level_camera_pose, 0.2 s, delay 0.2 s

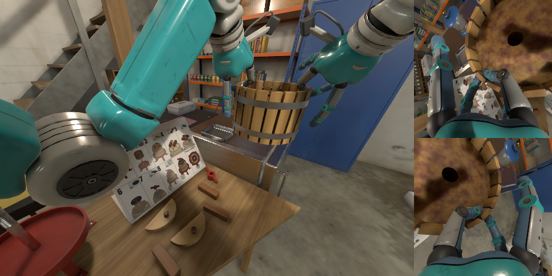R 235 59 334, 2 70 71, 100 0 -3, 2, tips 0 -9 123, 76 0 122, 0 7 123, -75 0 122. L 81 54 379, 35 72 60, 86 1 -51, 2, tips 0 7 122, 81 0 120, 0 -8 123, -81 0 120. Base. Head 16 28. Camera 1235, 0 47 88, 100 0 0
R559515333502570571600500497002t500500500i500500500m500500500r500500500 L520513345535572560586501449002t500500500i500500500m500500500r500500500 B500500500 E500500

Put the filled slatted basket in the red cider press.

R559514333502570572600500497000t500524483m500470474r499500500 L520513344535572560586501448000t500478484i504500497m500531474r496500497
